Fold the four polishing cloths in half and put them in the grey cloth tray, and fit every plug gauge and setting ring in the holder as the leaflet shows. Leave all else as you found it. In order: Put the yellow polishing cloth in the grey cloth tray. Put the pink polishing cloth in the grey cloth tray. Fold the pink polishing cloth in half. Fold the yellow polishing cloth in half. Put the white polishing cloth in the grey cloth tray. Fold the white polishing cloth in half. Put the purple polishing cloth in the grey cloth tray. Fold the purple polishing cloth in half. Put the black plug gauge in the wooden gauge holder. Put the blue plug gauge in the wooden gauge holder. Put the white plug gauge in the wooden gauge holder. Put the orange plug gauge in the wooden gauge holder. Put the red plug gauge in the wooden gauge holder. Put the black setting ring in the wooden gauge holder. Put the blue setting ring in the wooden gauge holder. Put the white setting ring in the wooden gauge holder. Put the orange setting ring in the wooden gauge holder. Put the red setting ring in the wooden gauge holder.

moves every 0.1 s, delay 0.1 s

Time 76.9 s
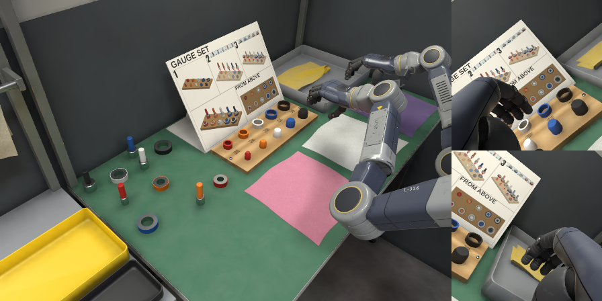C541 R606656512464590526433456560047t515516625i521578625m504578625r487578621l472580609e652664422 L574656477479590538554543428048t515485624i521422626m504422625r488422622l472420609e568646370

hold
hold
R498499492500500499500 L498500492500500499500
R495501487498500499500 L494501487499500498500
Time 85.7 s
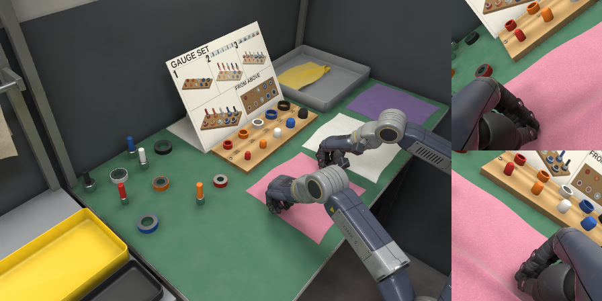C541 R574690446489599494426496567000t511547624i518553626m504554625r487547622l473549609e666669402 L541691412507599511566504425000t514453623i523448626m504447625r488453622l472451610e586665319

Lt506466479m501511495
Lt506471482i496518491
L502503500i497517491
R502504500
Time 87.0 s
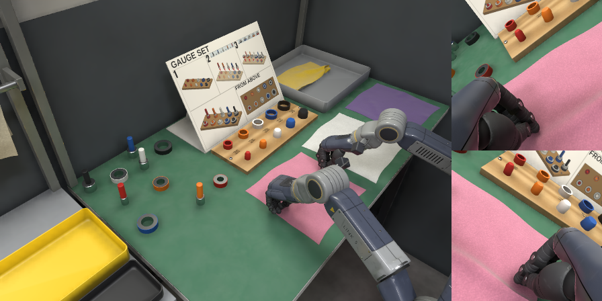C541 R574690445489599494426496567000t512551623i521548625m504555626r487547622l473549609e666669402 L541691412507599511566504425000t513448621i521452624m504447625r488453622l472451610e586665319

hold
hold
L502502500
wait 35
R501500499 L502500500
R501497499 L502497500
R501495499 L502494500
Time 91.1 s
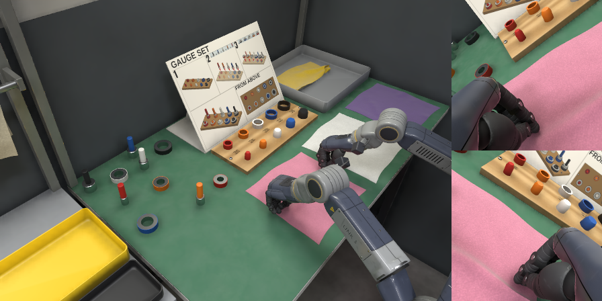C541 R574690445490599493426497567000t512551623i521548625m504555626r487547622l473549609e666669402 L541690412507599510566503425000t513448621i521452624m504447625r488453622l472451610e586665319

R501492500m501486493 L501492499m501512494
R502493500 L501493499
R502495500 L501495500
Rt502493502i500502501m498496499r500504500l500502500 Lt507474484r500496500l500498500
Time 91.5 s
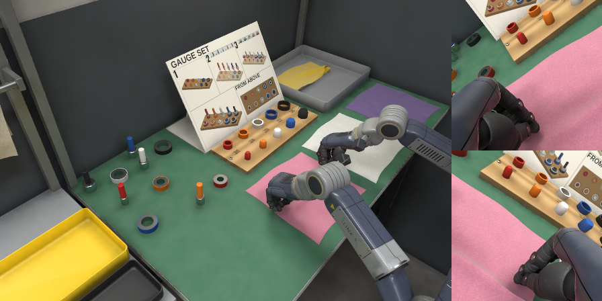C541 R574688445490599493426497567000t513551623i521548625m506556627r487547622l473549609e665669402 L541688412507599511566503425000t513448621i521452624m503447625r488453622l472451610e585664319

Rt502492502l500504500 L501499500i498516492l500496500
Rt503502498i499497498m498493497
Rt505513494i498492496m500492496
Rt506520490i498489495m501491495 Lm502511495
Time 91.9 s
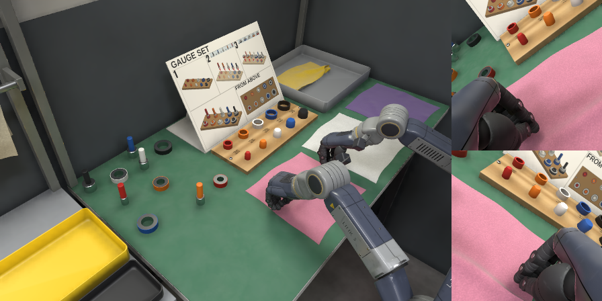C541 R574687445490599493426497567000t511548623i521548624m504554626r487551622l473552609e665669402 L541688412507599510566503425000t512448621i521452624m503447625r488449622l472447610e584664319

Rt506514494i499494498m501495497r500503500l499503501 Lt506480488i499512494m501507496r499496500l499497501
Rt504491501i501513502m500509500r500513501l496514503 Lt504505500i500490501m500491500r499484502l497487502
Rt504470503i501530502m500526500r499530501l498529502 Lt502530504i500470502m500472500r500473501l499471501
Rt503462503i501535501m500530499r500532500l501528500 Lt501545505i498461502m499468501r500472500l502472500
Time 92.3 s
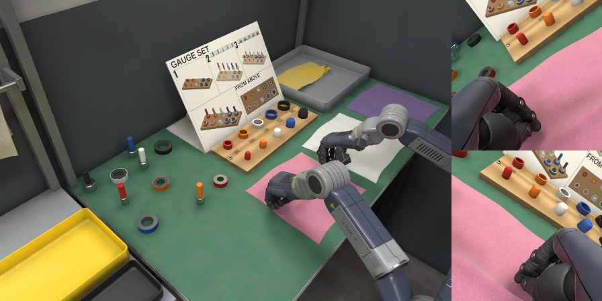C541 R574687445490599493426497567004t513542623i521558626m504563626r487564623l469567612e665669402 L541688412507599511566503425000t514452621i523443625m503437625r487435624l469434612e584664319

Rt502464501i500525500m500522499r501523499l503521497 Lt502540504i499475501m501476500r501482499l503479498
Ri500515499m500512499r501511498l502510497 Lt500524499i499486498m501489499r500489499l502490498
Rl501506498 Li499495499r500493499l501494498
Lt500504499
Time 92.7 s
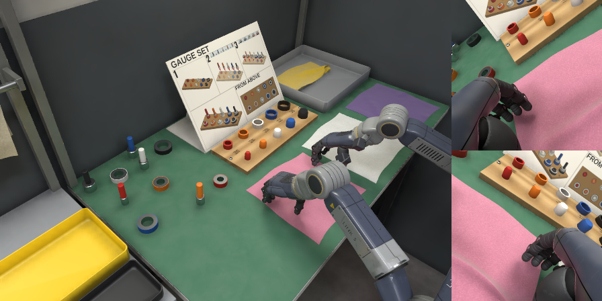C541 R574687445490599493426497567065t515507624i521586626m504587626r487588622l473585610e665669402 L541688412507599510566503425064t515493624i521414625m504413625r487414622l473413610e584664319

Ll500497499
hold
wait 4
R501501499 L501500500
R502503499 L502502501
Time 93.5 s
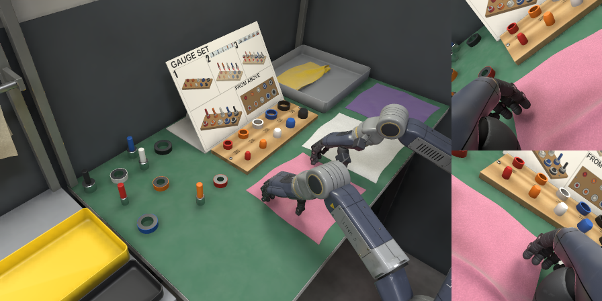C541 R574687445490599493426497567067t515506624i521587626m504588626r487588621l473587610e665669402 L541688412507599511566503425066t515494624i521413626m504413625r487412622l473411609e584664319

R503504499 L502505501
R503505498 L502506501
R503506498 L502505500
R503506498 L501503500
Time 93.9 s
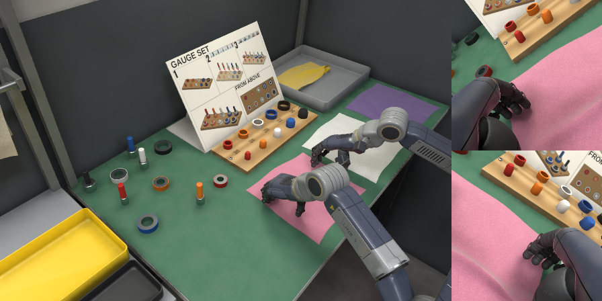C541 R575690444490599493426497567067t515506624i521587626m504588626r487588621l473587610e667669403 L541690412507599510566503425066t515494624i521413626m504413625r487412622l473411609e586665320

R503505498 L501502500
R502504499 L501502500
R502505500 L501503500
R502505500m501498500
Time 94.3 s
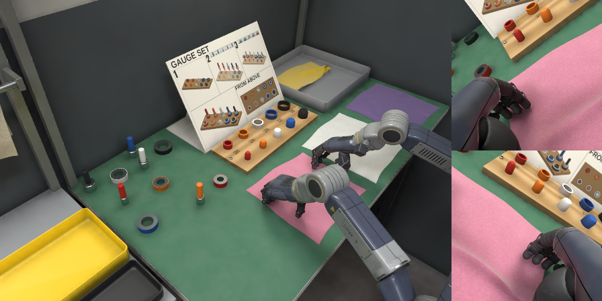C541 R575691444489599493426496567067t515506624i521587626m504589625r487588621l473587610e668670403 L541691412507599511566503425066t515494624i521413626m504413625r487412622l473411609e586665320

R502504500t500499501 L501504500t500500501
L501503500
R502503500
hold
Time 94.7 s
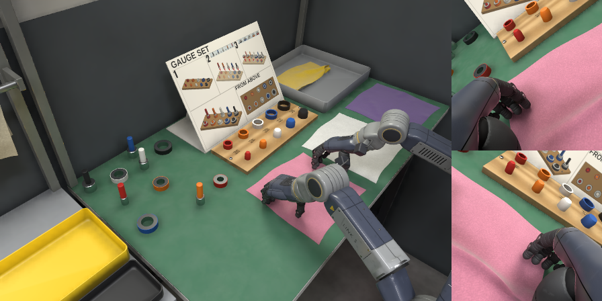C541 R575690444489599493426497567066t515507625i521587626m505588625r487588621l473587610e668670403 L541691412508599510566503425066t515494625i521413626m504413625r487412622l473411609e586665320

L501502499
R502502500t500501500r500495500l499498499
Rt500506500i499497500m499498500
Rt500509500i499495500m499497500 L501502500
hold
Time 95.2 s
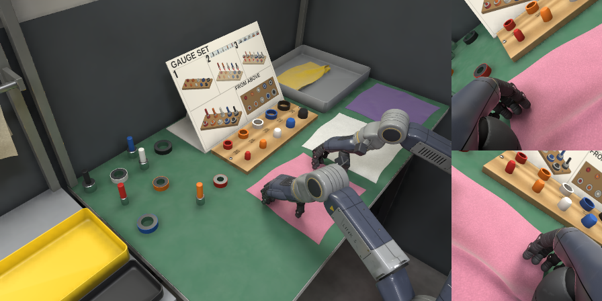C541 R576690444490599493426497567063t515508625i521585626m504588625r487584621l472585609e668670403 L541690412508599510566503425066t515493625i521413626m504413625r487412622l473411609e586665320

Rt500507500i500498500m500496500r500498500l500499500 L501501500
Rt500505500r500497500l500498500 Lt499501499
Rt500503500i500501500 Lt499502499
Rt500502500l500498500
Rm500498500
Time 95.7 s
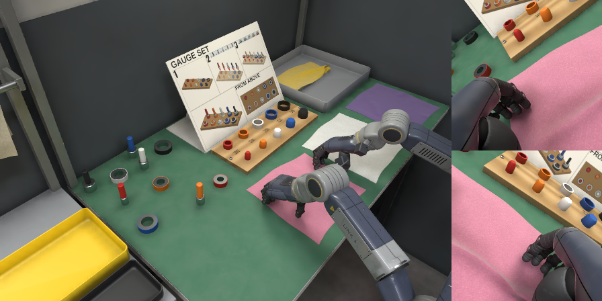C541 R576690444490599493426497567061t515508625i521584626m504586626r487581621l472582609e668670403 L541691412507599510566503425067t515494624i521413626m504413625r487412622l473411609e586665320

Rt500501500i500501500
Rm500499500
Ri500501500 L501502500
R501503500t500501500
Ri500501500
Lt499501501
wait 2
R502502500
hold
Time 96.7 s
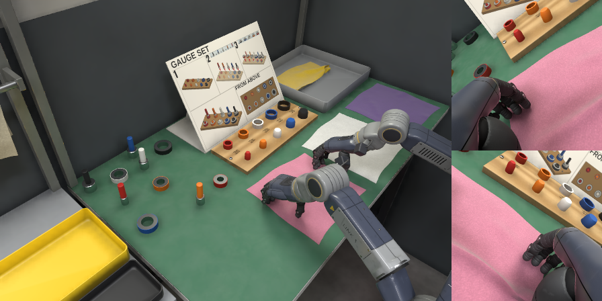C541 R576690444489599493426497567062t515508625i521585626m504586626r487581621l472582609e668670403 L541690412508599510566503425066t515494625i521413626m504413625r487412622l473411609e586665320

L501502499
R501503500
hold
Lt499501499
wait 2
Rt500504500i500498500m500498500 Lt500495500i500504500m500505500r500505500l500503500
Rt500509500i500496500m500497500 Lt500494500l500503500
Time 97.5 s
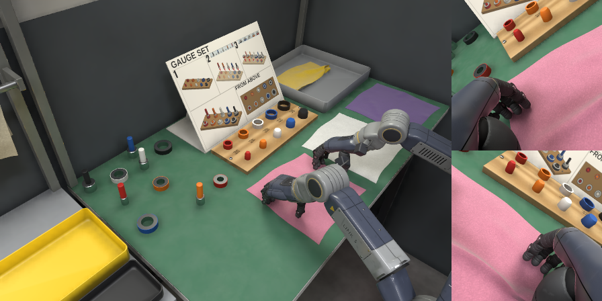C541 R576690444489599493426497567062t515508625i521585626m504586625r487581621l472582609e668670403 L541691412507599510566503425065t515494624i521413626m504413625r487413622l473412610e586665320

Rt500512499i500495499m500496499 Li500504499m500505500r500505500l499502500
Ri500496499r500499500 L500502500t500494500i500504500m500505500r500505500l499498499
Rt501512499i500496500m500495500r500498500l500498500 Lt500494500i500505500m500505500r500505500l499497498
Rt501512499i500496500m500495500r500496500l500496500 Li500505500m500505500r500505500l499494498
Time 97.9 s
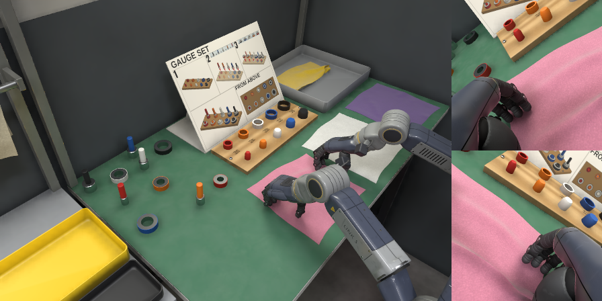C541 R576691444490599493426497567053t515513624i521579625m504582625r487580621l472582609e668670403 L541691412507599510566503425058t515492624i521419625m504419625r487420622l473418611e586665320

Rt501512499i500496500m500495500r500496500l500496500 Lt500498500i500505500m500505500r500505500l499492498
Rt500511499i500495500m500494500r500495500l500495500 Li500505500m500505500r500505500
Rt500509499i500495500m500493500r500495500l500496500 L501503500i500505500r500505500
Rt500508499r500496500l500496500 Li500505500m500505500r500506500
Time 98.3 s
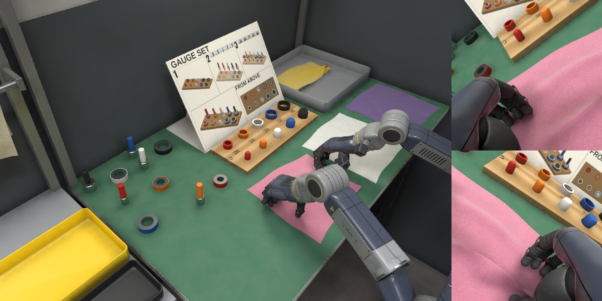C541 R575691444489599493426496567037t516524624i520573625m504579625r487574621l472576609e668670403 L541691412507599511566503425056t515494624i521425625m504421625r487426622l472410609e586665320

R502503500t500506499i500496499m500492499r500496500l500496500 Lt500497500i500505500r500506500
Rt500505499i500496499m500492499r500496500l500496500 L501502500i500505500m500501500r500506500
R503504500m500492499r500496500l500496500 Li500505500r500506500
Rt500503500i500497500m500492500r500497500 Li500505500r500506500
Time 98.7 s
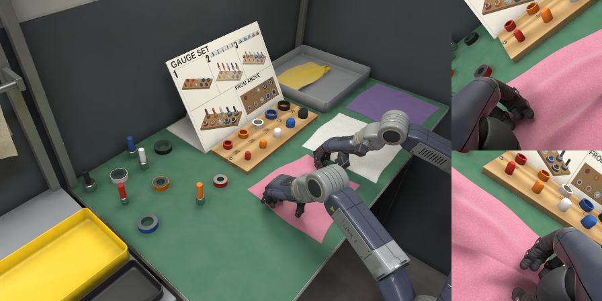C541 R575691444488599494426496567027t516531622i520569624m504577625r487569621l472571609e668670403 L541691412507599511566503425052t516494624i521432625m504422625r487433622l472410609e586665320

Rt500502500r500498500l501498500 L502503499i500505500r500506500
Rt500502500i500498500m500492499r500498500 Li500505500r500506500
Rt500503500i500498500m500491499r500498500l500497500 Li500505500r500506500
Ri500498500r500498500 Li500505500m500501500r500506500
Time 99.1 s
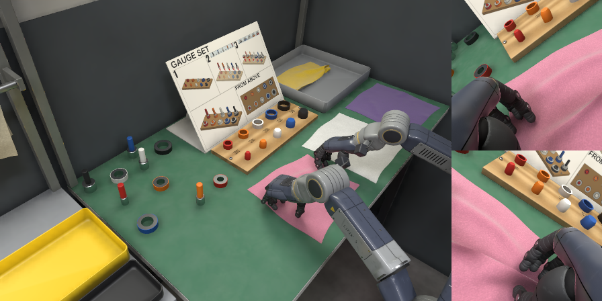C541 R575691444488599494426495567023t516533623i520566624m504575625r487566621l473569609e669670403 L541691412507599511566503425049t516493624i521438625m504421625r487440622l472410609e586665320

R502504499i500498500m500491499r500498500 L501502500i500505500r500506500
Rt500502499i500498500m500491499r500498500l500498500 Li500505500r500506500
Rt500502499i500498500m500491499r500498500 Li500505500r500506499
Rr500498500l500498500 Li500505500r500507499
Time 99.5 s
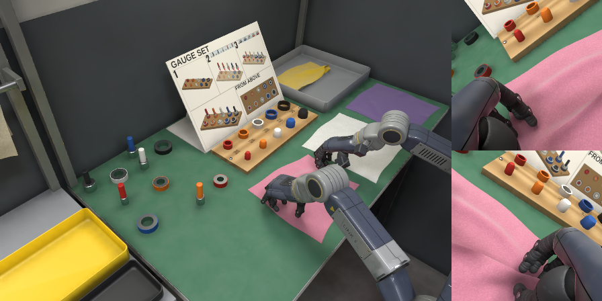C541 R575691444488599494426495567018t516536622i520564624m504573625r487564621l472566609e668670403 L541691412507599511566503425046t515493624i521444626m504422625r487446623l472410609e586665320

Ri500498500m500491499 Li500506500r500502499
Rt500501500 Li500506500
Rr500499500l501499500 Li500506499
Rt500502500 Lt500493501i500502499r500492500
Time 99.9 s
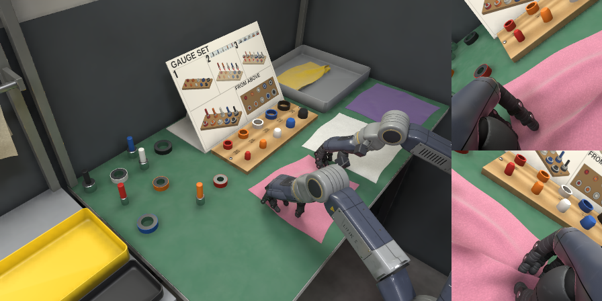C541 R575690444488599494426495567015t516537622i520562624m504571626r487563621l472565609e668670403 L541691412507599511566503425042t516493624i521450625m504421625r487449621l472409609e586665320

Ri500499500m500492499r500498500l500498500 Lt500488500i500503499m500503500
Rt500505499i500497499m500491498 Lt500481499i499505498m500505499
R503505499t501516494i500490497m500487497 L501503500t501468495i499510495m500509498r500501499l501501500
Rt503526487i500485494m500485495r500499500l500499500 Lt503457488i498517491m500513497r501504499l501502501
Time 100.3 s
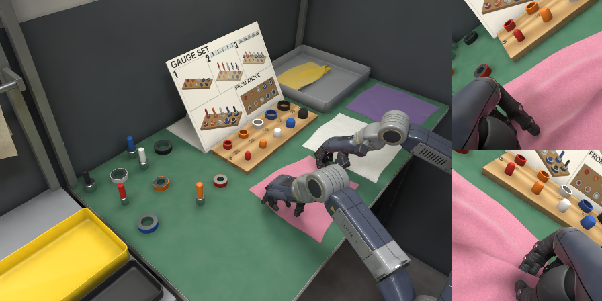C541 R575691444488599494426495567005t516542620i520558623m504567625r488561621l472563609e668670403 L541691412507599510566503425025t516482624i520459622m504425625r487442621l472410609e586665320

Rt503523488i500487495m500486496r500498500l500498500 L500504500t503461487i498514492m500513497
R503505499i499486494 Lt503468487i498511493m500511498r500503499l500502501
R502504500t503521489i499485494m501492498r500497500l500497500 Lt503467487m500507499r500502499
Rt503521488i499483494r500495498 Lt503467486m500505499l500501500
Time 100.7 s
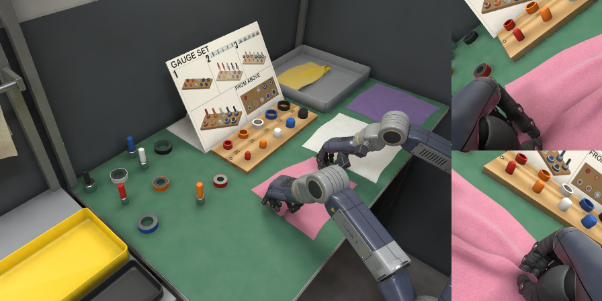C541 R575691444489599494426496567000t516546619i520559624m504558623r487560621l472561609e668670403 L541691412507599511566503425006t516470623i520459622m504439622r488447620l472412610e587665320

Rt503522488m501492498l501497500 Lt503467486m500505500l501499500
Ri499482493 Lm500504500
Rt503523487i499481492m500491497l500498500 Lt503468486
Rl500498500 Lm500502500
